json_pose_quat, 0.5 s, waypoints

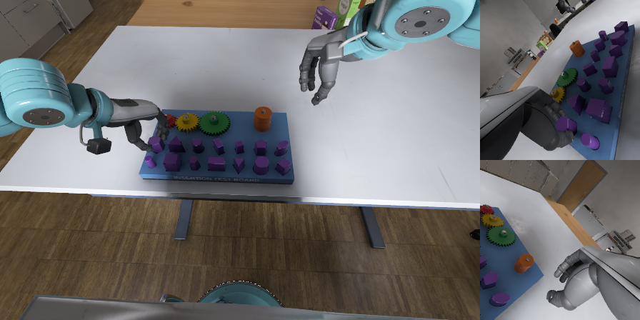R 531 -124 161, 1 0 -100, 96 27 0, 27, tips 15 26 124, 21 68 125, 4 68 125. L 474 218 55, 0 0 -100, -86 50 0, 27, tips 15 -25 124, 21 -67 125, 4 -67 125. Camera 182 4 427, 55 3 -83, 5 -100 0
{"right": {"position": [0.531, -0.124, 0.161], "rotation": [0.003, 0.603, 0.798, 0.001], "gripper": 0.027, "thumb": [0.015, 0.026, 0.124], "index": [0.021, 0.068, 0.125], "middle": [0.004, 0.068, 0.125]}, "left": {"position": [0.474, 0.218, 0.055], "rotation": [0.003, -0.498, 0.867, 0.000], "gripper": 0.027, "thumb": [0.015, -0.025, 0.124], "index": [0.021, -0.067, 0.125], "middle": [0.004, -0.067, 0.125]}}

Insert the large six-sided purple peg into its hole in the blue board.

{"right": {"middle": [0.004, 0.067, 0.125]}, "left": {"position": [0.474, 0.217, 0.113], "gripper": 0.052, "thumb": [0.015, -0.011, 0.124], "index": [0.021, -0.082, 0.125], "middle": [0.004, -0.083, 0.125]}}
